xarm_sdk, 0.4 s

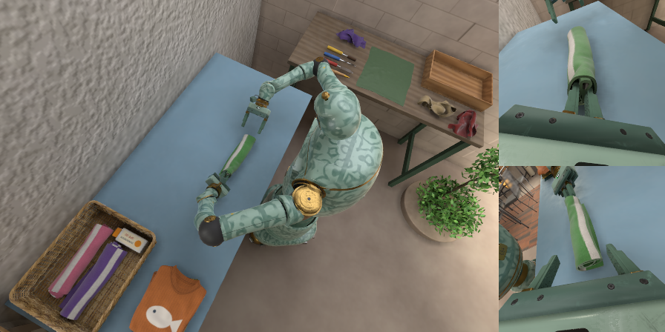R 417 -132 99, -3 81 -58, 98 -11 -19, 88. L 421 138 37, 0 -89 -45, -86 23 -45, 11. Base. Camera 232 576 1148, 9 -43 -90, -90 -43 12
right.set_servo_cartesian([417.2, -132.4, 98.9, -161.4, -52.3, 68.9])
right.set_gripper_position(681)
left.set_servo_cartesian([421.3, 137.6, 36.9, -135.1, -50.6, -142.3])
left.set_gripper_position(86)
base.move(0.0, 0.0, 0.0)

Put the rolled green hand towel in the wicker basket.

right.set_servo_cartesian([417.3, -104.3, 92.3, -171.7, -39.8, 80.2])
right.set_gripper_position(704)
left.set_servo_cartesian([421.0, 137.5, 36.9, -135.5, -50.6, -142.1])
left.set_gripper_position(51)
